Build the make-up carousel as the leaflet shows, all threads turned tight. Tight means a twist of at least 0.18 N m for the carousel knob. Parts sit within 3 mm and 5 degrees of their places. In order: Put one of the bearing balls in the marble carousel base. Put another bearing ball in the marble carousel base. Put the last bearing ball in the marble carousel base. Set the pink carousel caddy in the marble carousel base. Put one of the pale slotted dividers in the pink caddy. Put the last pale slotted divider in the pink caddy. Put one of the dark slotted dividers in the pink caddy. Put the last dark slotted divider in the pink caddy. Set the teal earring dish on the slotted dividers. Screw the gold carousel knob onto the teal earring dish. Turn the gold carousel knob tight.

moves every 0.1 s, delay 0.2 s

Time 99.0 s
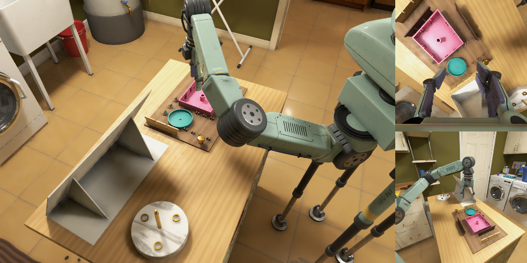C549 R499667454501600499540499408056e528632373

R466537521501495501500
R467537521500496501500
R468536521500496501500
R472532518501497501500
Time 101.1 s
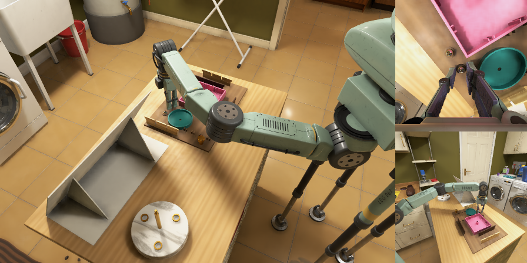C549 R474708469500600500550500413023e522654392

hold
hold
R500499500500500500486
hold
hold
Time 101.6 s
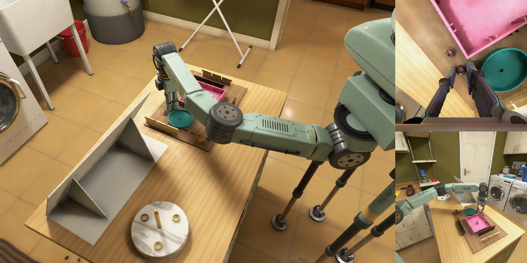C549 R474709469500600500550500413023e522654392

hold
hold
hold
hold
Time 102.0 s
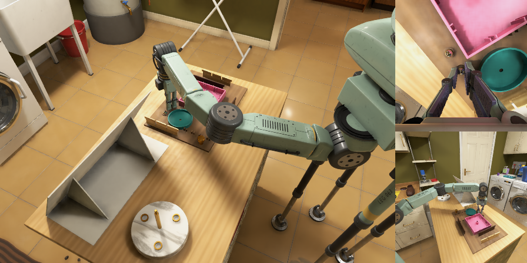C549 R474709469500600500550500413014e522654392

hold
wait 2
R500493500
R501484499
R506476492500498500500
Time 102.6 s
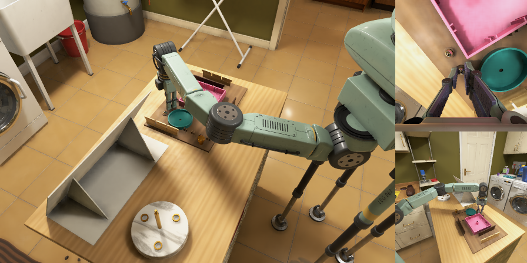C549 R474708469500600500550500413014e522654392

R511472483500496500500
R518480471500494500500
R524492462500493499500
R525498457500492499500
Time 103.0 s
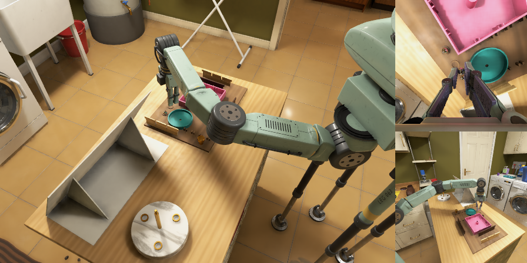C549 R479698462499600500555501416014e522648383

R524499455499491499500
R521499453499490498500
R517500451500490498500
R511500450500490499500
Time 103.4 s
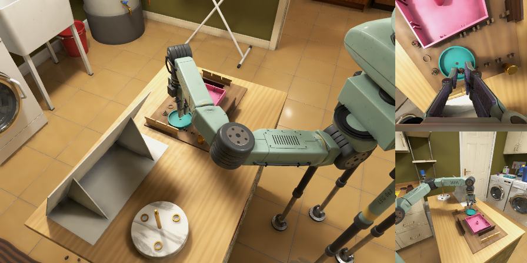C549 R490697442499600500565501424014e526646360

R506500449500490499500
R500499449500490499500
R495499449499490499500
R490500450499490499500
